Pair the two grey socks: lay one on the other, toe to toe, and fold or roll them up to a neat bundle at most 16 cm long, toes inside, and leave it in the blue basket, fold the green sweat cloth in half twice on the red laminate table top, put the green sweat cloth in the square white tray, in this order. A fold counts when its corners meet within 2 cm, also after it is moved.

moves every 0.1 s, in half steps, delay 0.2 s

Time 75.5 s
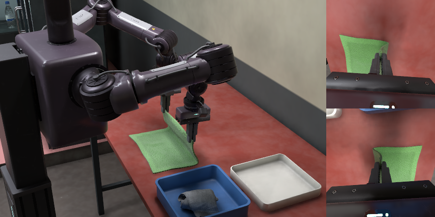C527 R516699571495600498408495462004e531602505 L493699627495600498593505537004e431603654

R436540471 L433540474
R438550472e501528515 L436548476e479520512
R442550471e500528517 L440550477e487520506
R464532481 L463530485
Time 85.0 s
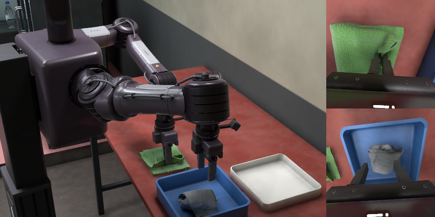C527 R528695518500600500538500408059e520600450 L500719566506599486537485409007e460619632

L504498482498500499540
L501498490500500500540
L499494497500500500532
L497472501
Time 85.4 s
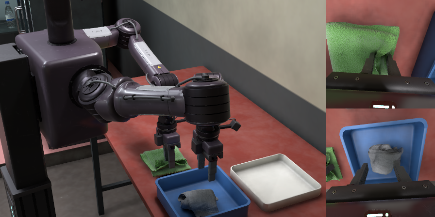C527 R528695518500600500538500408059e520600450 L501718562506599485537484409035e462619630

R494500504500500500505 L495448507
R484500522 L484444533502500501500
R472502545500500500509 L471452566506498502500
R455506573e537476589 L459462594506500502500
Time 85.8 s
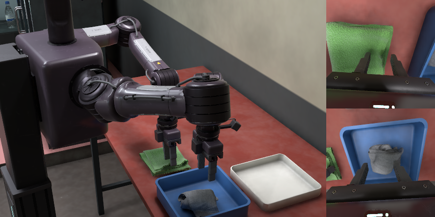C527 R528695519500600500538500407059e521599452 L501711563506599485537484408048e459614633

R444510595501500498504e540476616 L450472612506500502500
R439512604501500498500e535484624 L448478619508500503500
R437514601500500500503e526496626 L448480618507500505500
R439514597e515504626 L448480613507500505500
